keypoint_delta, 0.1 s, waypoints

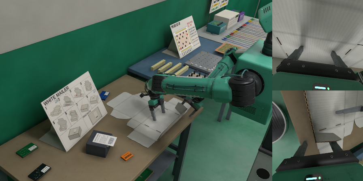R 428 1114 1617, -33 91 23, -75 -40 52, 76. L 251 1134 1574, 31 93 -22, 58 0 81, 100. Base. Camera 1152, 5 52 85, 100 -9 0

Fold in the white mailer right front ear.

R466497461517501487506509494 L502506498499500496505500503 B500499500
